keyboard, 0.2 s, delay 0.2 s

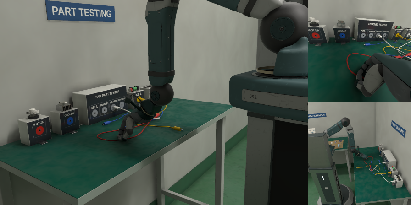R -131 351 895, -50 84 -24, -30 9 95, 0, tips 17 40 105, 20 49 106, 7 44 65. Base. Camera 1148, -1 24 97, 100 3 0

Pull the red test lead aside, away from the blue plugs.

> a7 r3 s21 q2 index 0 -1 0
